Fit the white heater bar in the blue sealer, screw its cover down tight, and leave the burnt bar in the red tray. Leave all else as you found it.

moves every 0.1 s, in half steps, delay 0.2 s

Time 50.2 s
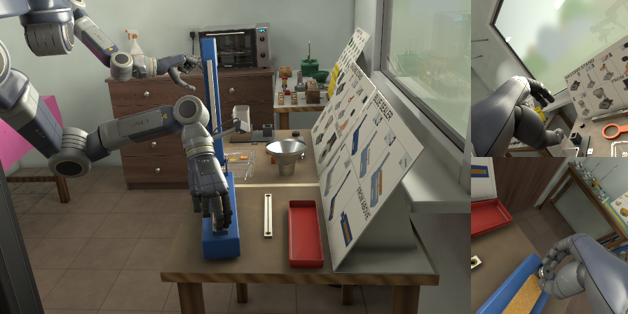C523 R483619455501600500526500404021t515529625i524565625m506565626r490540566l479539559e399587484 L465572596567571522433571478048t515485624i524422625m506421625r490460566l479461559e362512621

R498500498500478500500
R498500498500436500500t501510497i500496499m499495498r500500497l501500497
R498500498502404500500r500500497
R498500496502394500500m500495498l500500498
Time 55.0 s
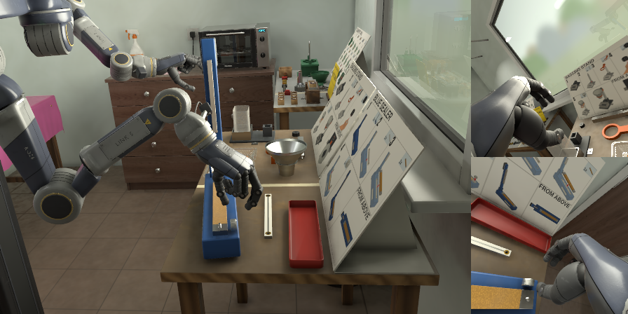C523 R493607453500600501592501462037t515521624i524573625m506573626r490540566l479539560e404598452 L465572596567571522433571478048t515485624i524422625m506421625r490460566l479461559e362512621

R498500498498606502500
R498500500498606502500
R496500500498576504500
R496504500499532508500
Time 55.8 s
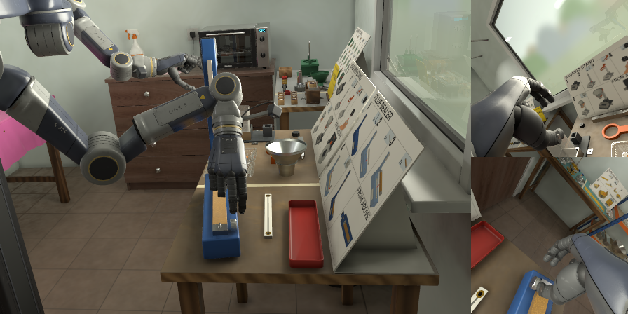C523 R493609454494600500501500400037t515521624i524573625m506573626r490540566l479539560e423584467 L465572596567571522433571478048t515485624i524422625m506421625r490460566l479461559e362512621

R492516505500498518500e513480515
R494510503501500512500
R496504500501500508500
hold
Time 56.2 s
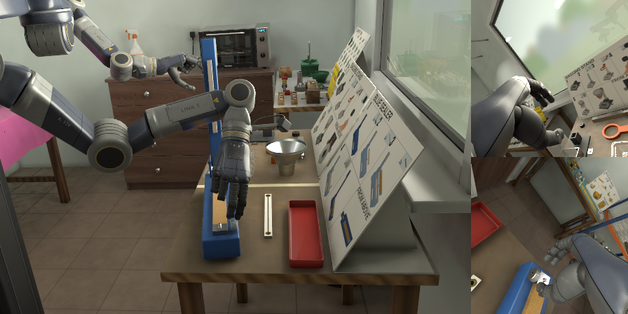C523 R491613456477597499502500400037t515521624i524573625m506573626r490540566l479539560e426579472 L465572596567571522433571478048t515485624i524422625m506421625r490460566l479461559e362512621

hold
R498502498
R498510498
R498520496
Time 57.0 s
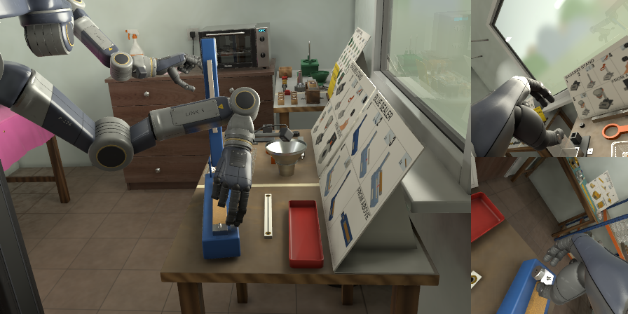C523 R491617456474597499502500400037t515521624i524573625m506573626r490540566l479539560e426579472 L465572596567571522433571478048t515485624i524422625m506421625r490460566l479461559e362512621

R498512498t500505500i500494500m500494500
Rt500504500i500495500m500499500
Rt500504500i500494500
Rt500502499i500498499m500497499
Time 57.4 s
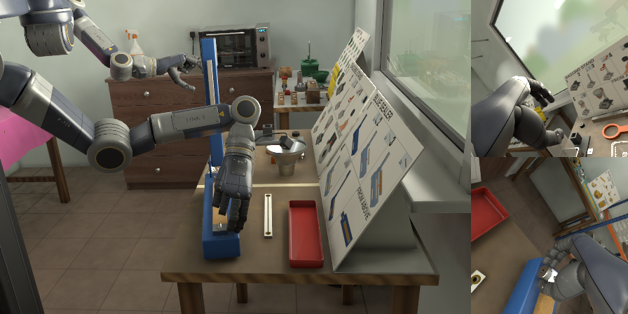C523 R491621456474597499502500400025t515527624i524567626m506568626r490540566l479539560e426579471 L465572596567571522433571478048t515485624i524422625m506421625r490460566l479461559e362512621

Rt501507498i499496498m500495498r500500498l500501499
Rt501512497i499495498m500492498r500500497l500500497
Rt501512496i499494498m500492497l501500497
Rt502511497i499493498r500500497l501500497
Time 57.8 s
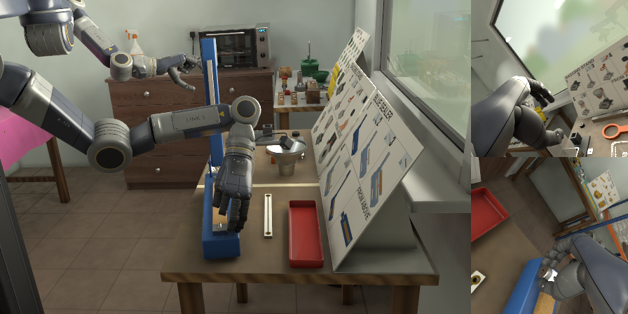C523 R491621456474597499502500400023t515528624i524565625m506567626r490540566l479539559e426579471 L465572596567571522433571478048t515485624i524422625m506421625r490460566l479461559e362512621

R498498502i499492498r500500497l501501497
R498488502m499493498
R498476500r500500497l500500498
R498466500r500500497l500500498
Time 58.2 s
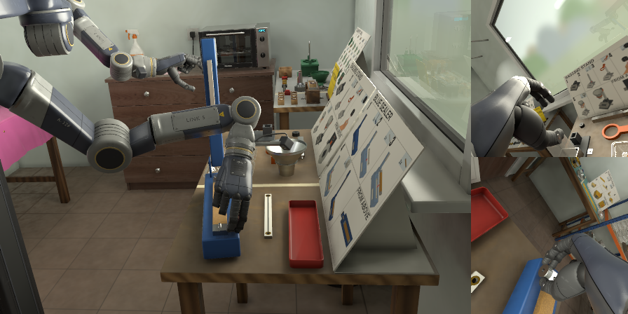C523 R491621455474597499502500400020t514531624i524565625m507566625r490540563l479539556e426579471 L465572595567571522433571478048t515485624i524422625m506421625r490460566l479461559e362512621

R498466498t502506499i498494499m500499500l500500498
R498478498i498493498r500501498l500501498
Rm500501500r500501498
Rt502508498i499492498m500499500l500501499
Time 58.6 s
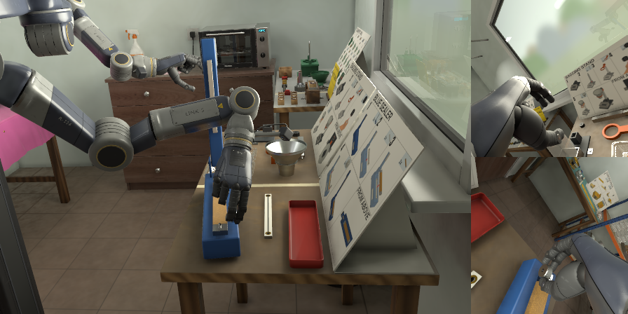C523 R491615456474597499502500400018t515530624i524565626m506562624r490540559l479540553e427579472 L465572596567571522433571478048t515485624i524422625m506421625r490460566l479461559e362512621

hold
Rt502509498r499501499l500501499
R500498498504496498500
R502500496507488493500
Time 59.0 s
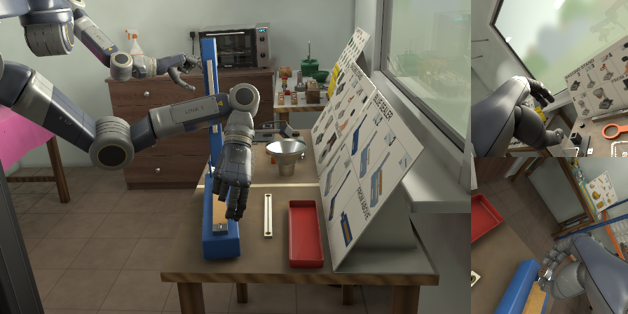C523 R491615456474597499502500400018t515530624i524565626m506562625r491541557l479541552e427578472 L465572596567571522433571478048t515485624i524422625m506421625r490460566l479461559e362512621

R502502496511480491500r500502499
R503502494515476489500
R505502493517474488500
R505504493517472488500
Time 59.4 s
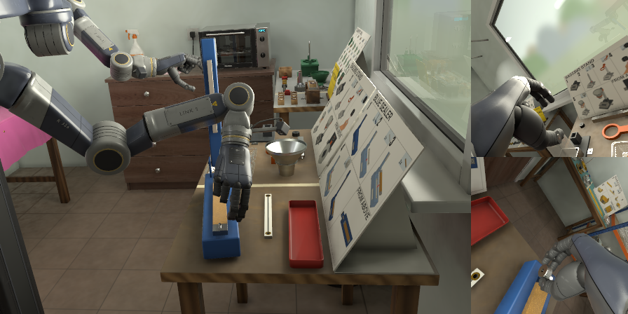C523 R492615456478597502511505401018t515530624i524565626m506562625r490542556l478542551e424581471 L465572596567571522433571478048t515485624i524422625m506421625r490460566l479461559e362512621

R505504493517472486500
R505502493517472486500
R505502493517472486500
R505504493517472486500
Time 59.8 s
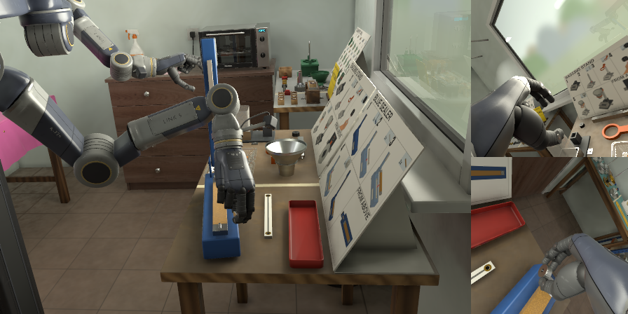C523 R493616455486598511532516407018t515530624i524565626m506562625r490543556l478542551e418587468 L465572596567571522433571478048t515485624i524422625m506421625r490460566l479461559e362512621

R505504493517472486500
R507504493517472486500
R507504491519472486500
R505502491519472486500
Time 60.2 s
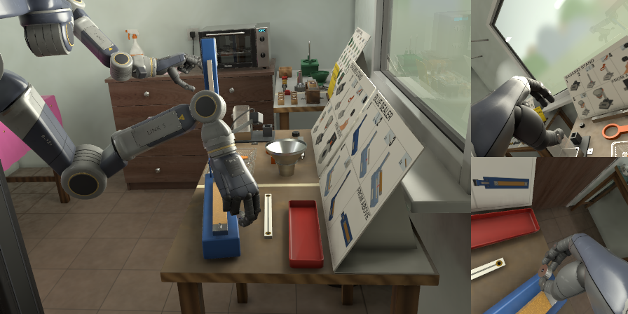C523 R495617454492597522554522419018t515530624i524565626m506562625r490543556l478542551e412591464 L465572596567571522433571478048t515485624i524422625m506421625r490460566l479461559e362512621

R505502493517472486500t502510497i498491497
R507504493517472486500t502508498m501500500
R507504493517472486500
R507504493517472488500
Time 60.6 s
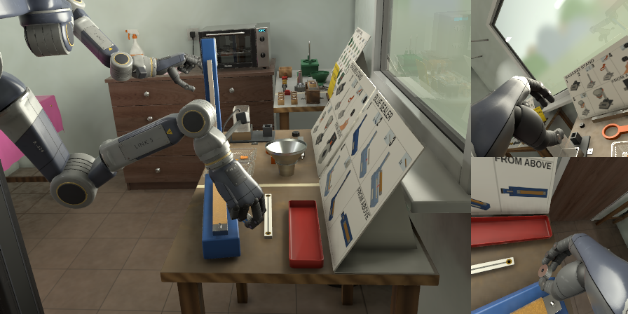C523 R497617454496594533573526436018t515530624i524565626m506562625r490543556l478542551e409594460 L465572596567571522433571478048t515485624i524422625m506421625r490460566l479461559e362512621

R507504493519472488500i499492498
R507504491519472486500
R505504491517472486500
R507506493517472486500
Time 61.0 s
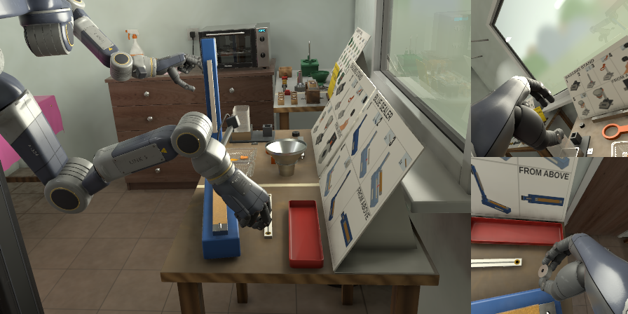C523 R500618453496589545587525458018t515530624i524565625m506562625r490543556l478542551e408595457 L465572596567571522433571478048t515485624i524422625m506421625r490460566l479461559e362512621

R507504493519472486500
R507504493519472486500
R510504495517472486500
R509504493517472486500e533486491
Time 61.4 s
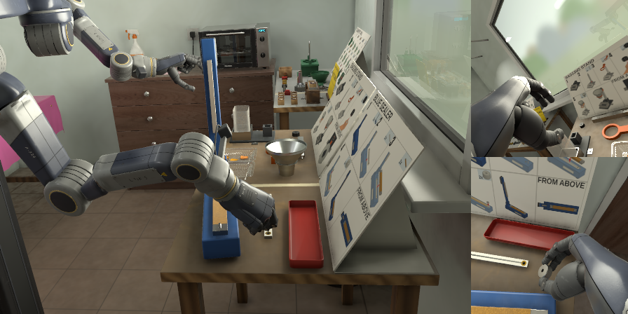C523 R502619452493583555596520481018t515530624i524565626m507562625r490543556l478542551e410595454 L465572596567571522433571478048t515485624i524422625m506421625r490460566l479461559e362512621

R507504493517472486500
R508504495517472486500t503509497i498491497
R509508493517472488500t503511497i498490497
R508516495517474488500t503509497i498491497
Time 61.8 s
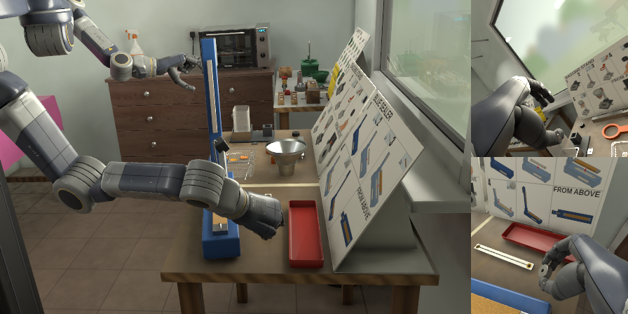C523 R504620452488576564599511505018t515530624i524565626m507562625r490543556l478542551e416592451 L465572596567571522433571478048t515485624i524422625m506421625r490460566l479461559e362512621

R504540496511482491500t503510497i498490497
R502560498504492496500t503512497m500499500
R498552498
R498532498
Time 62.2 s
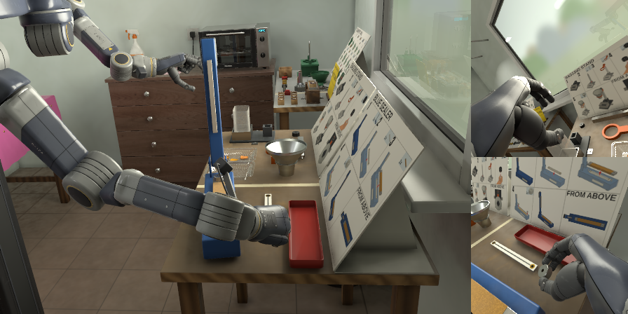C523 R506625451482570569597501525018t515530624i524564625m507562625r490543556l478542551e424588445 L465572595567571522433571478048t515485624i524422625m506421625r490460566l479461559e362512621

R498522498500500500500t503510498
R498518498t502506498i499493498m500501500
R498510500t501502499i500498499m500501500
R498502500t500499500i500501500
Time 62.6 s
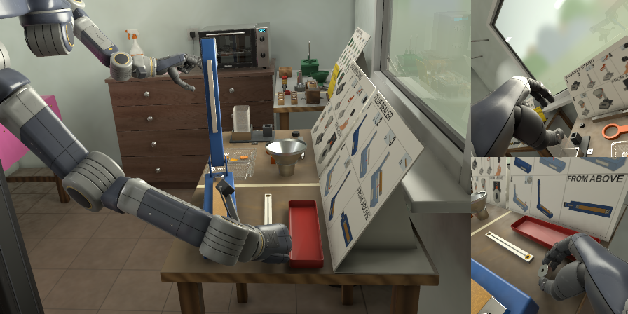C523 R506634451481570569597500526018t515530624i524565625m506562625r490543556l478542551e425588443 L465572595567571522433571478048t515485624i524422625m506421625r490460566l479461559e362512621

Rt500498500i500502500m500503500
Rt500497500i500503500m500504500
Rt500496500i500504500m500506501
Rt500494500i500506500m500512501r500498504l500498504
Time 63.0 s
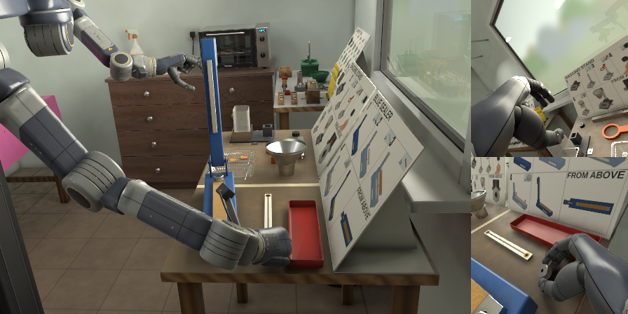C523 R506636451481570569597500526021t515528624i524566625m506562624r490543556l478542551e425588443 L465572595567571522433571478048t515485624i524422625m506421625r490460566l479461559e362512621

Rt500495500m500512501l500499503
Rm500512501r500498507l501498506
hold
Rm499505501r500500504l500500503
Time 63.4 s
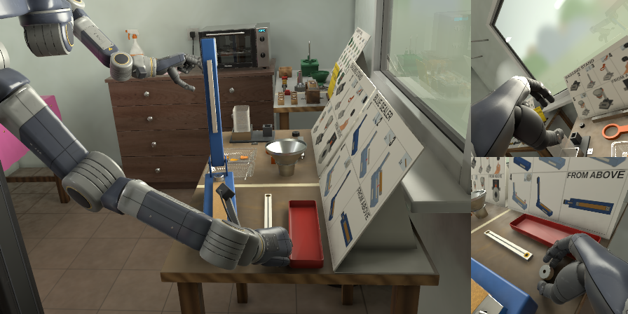C523 R506636451481570569597500526031t515524624i524571625m507569624r490542558l478541553e425588443 L465572595567571522433571478048t515485624i524422625m506421625r490460566l479461559e362512621

Rr500500502l500500502
Rm499502501r500500502l500500502
Rr500500502
Rm500501501
R500498498m500500501
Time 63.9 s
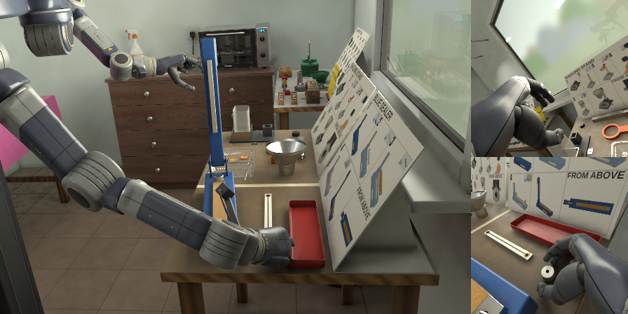C523 R506636451481570569597500526038t515521624i524573625m506576625r490541565l479539559e425588443 L465572596567571522433571478048t515485624i524422625m506421625r490460566l479461559e362512621

R500482498l500500501
R498462498m499500501
R498436500m500498500
R496414502m500497499
R493406511498502500500
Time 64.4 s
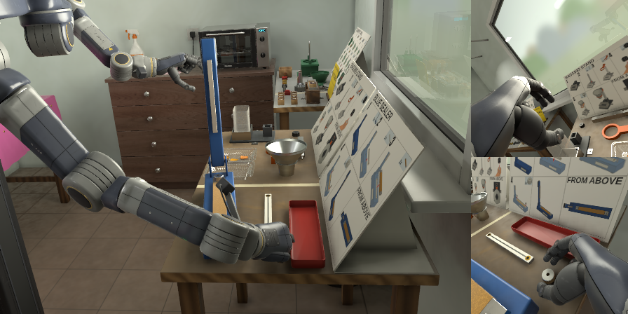C523 R506633451481570569597500526038t515521624i524573625m506576626r490541566l478539559e424588444 L465572595567571522433571478048t515485624i524422625m506421625r490460566l479461559e362512621

R488410523492506501500
R478434548482512502500
R470462571476516500500
R465482580474518500500e436528542
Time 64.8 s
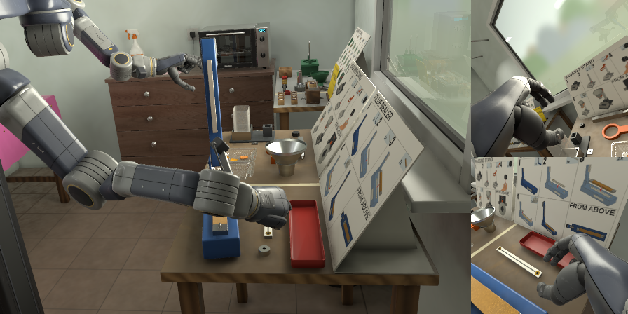C523 R505612454483572567597501523037t515521624i524573625m506573625r490541566l478539560e422589448 L465572595567571522433571478048t515485624i524422625m506421625r490460566l479461559e362512621

R465492582472518501500
R465496580472518501500
R465498580472518501500
R467498579472520501500
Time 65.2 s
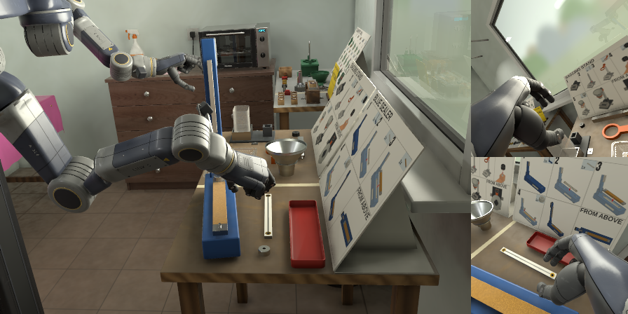C523 R498607470491585553599505509037t515521624i524573625m506573625r490541566l478539560e408595457 L465572596567571522433571478048t515485624i524422625m506421625r490460566l479461559e362512621

R467498581472520501500
R465498582472518501500
R465498580472518501500
R467498579472520503500
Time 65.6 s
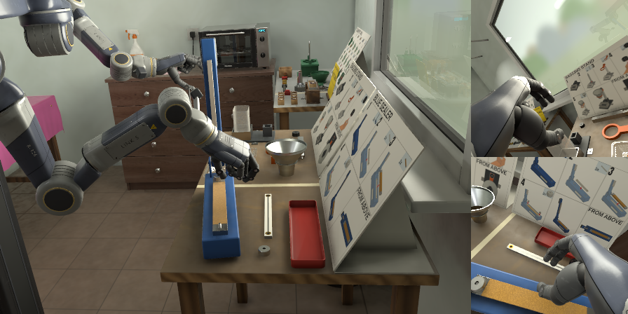C523 R491607488497594533600505492037t515521624i524573625m506573625r490541566l478539560e400597460 L465572596567571522433571478048t515485624i524422625m506421625r490460566l479461559e362512621

R469498579472520503500
R471504575474518500500
R472508567476516500500
R482518540484510501500
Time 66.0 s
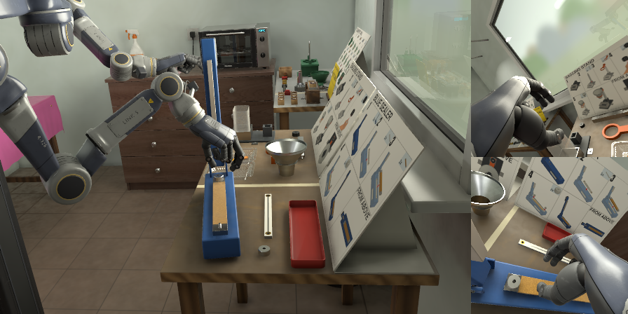C523 R485607504499599515598504479037t515521624i524573625m506573625r490541566l478539560e400595468 L465572596567571522433571478048t515485624i524422625m506421625r490460566l479461559e362512621

R491524515494504501500
R496518502
hold
hold
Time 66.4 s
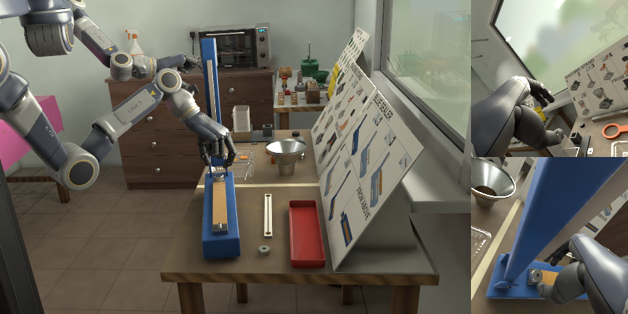C523 R480611516500600500595500468037t515521624i524573625m506573625r490541566l478539560e401592474 L465572596567571522433571478048t515485624i524422625m506421625r490460566l479461559e362512621

hold
R498510498
R498520496
R498524496
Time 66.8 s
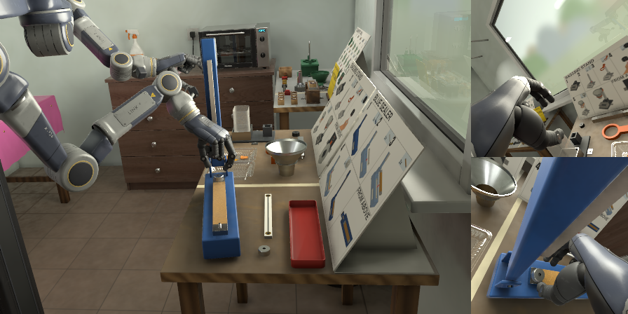C523 R480612516500600500595500469037t515521624i524573625m506573625r490541566l478539560e401592474 L465572595567571522433571478048t515485624i524422625m506421625r490460566l479461559e362512621

R500522498t500503500i500496500m500496500
R498520498t500504500i500495500
R498516498i500495500m500496500
R498508498t500503500i500495500m500496500
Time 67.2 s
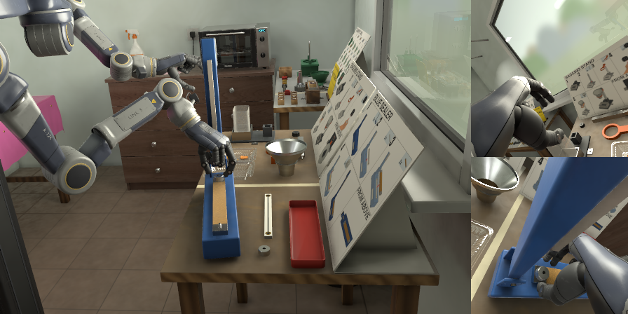C523 R480617516500600500595500469036t515522624i524572625m506572625r490541566l478539560e400593473 L465572596567571522433571478048t515485624i524422625m506421625r490460566l479461559e362512621

R498502498t500503500i500495500m500496500
Rt500503500i500495500m500496500
Rt500503500i500499500m500496500
Rt500503500m500495500
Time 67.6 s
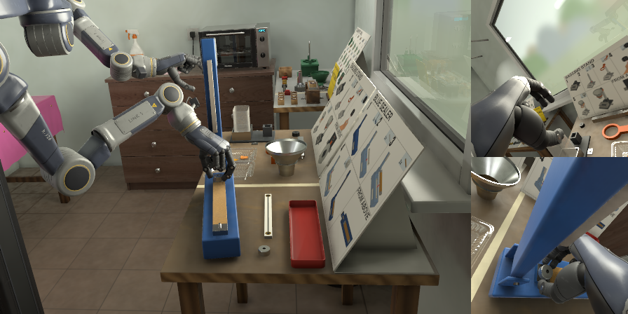C523 R480620516500600500595500469025t515526624i524566626m506567625r490541566l478539560e400593472 L465572596567571522433571478048t515485624i524422625m506421625r490460566l479461559e362512621

Rt500503500m500501500
Rt500504501
Rt500503499i499496499m500497498l501500499
R498498498500498500500t501508497i499493498m500492497r500500497l501500497
R500498498500492500500t501511496i499492498m500490497
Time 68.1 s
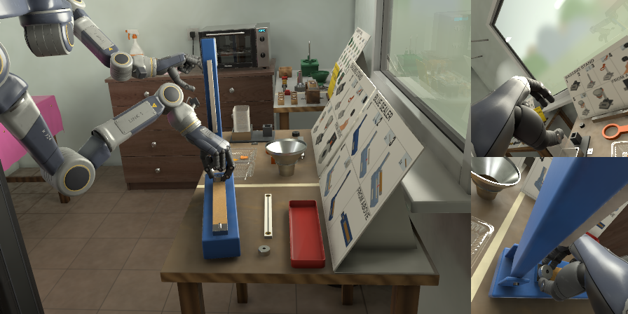C523 R480620516500600500595500469021t515529624i524565626m506566625r490541566l478539560e400593472 L465572596567571522433571478048t515485624i524422625m506421625r490460566l479461559e362512621

R500498498500480500500i499492498r500500497
R498498498500444500500i499494498m500493498r500500497l501500498
R496498498500408500500m500495498l501500498
R496498498502396500500t500512496m500494498r500500497l500500498
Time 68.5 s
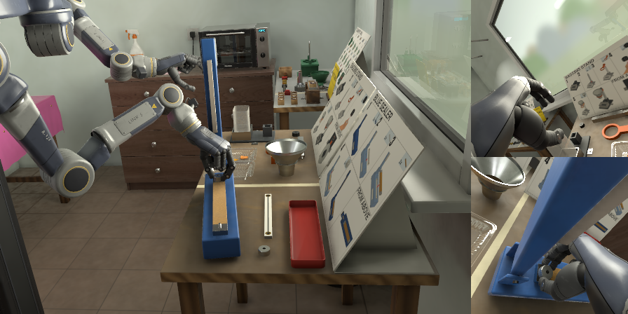C523 R480620515500600500597500476018t516530624i524563625m506563625r490541563l479539557e399594471 L465572596567571522433571478048t515485624i524422625m506421625r490460566l479461559e362512621

R496498500502396500500t500515496i499492498m500492497r500500497l500500498
R498498500502398500500t500516495i498491498m500491497l500500498
R498498500502400500500t500513496i499493498m500492497e532490501
R498498500502438500500t501506498i499498499m500497499
